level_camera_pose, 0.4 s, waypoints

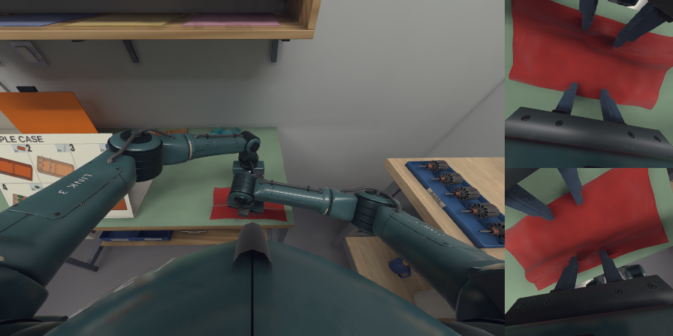R -15 552 291, 3 98 20, 98 1 -22, 41. L -15 551 391, -1 99 -14, -100 -1 0, 42. Base. Head 0 48. Camera 576, 0 74 67, 100 0 0
R496638323503598520598501478041 L496638348499599486400499500042 B500500500 E500500

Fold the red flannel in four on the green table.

R496639320499598521600501499041
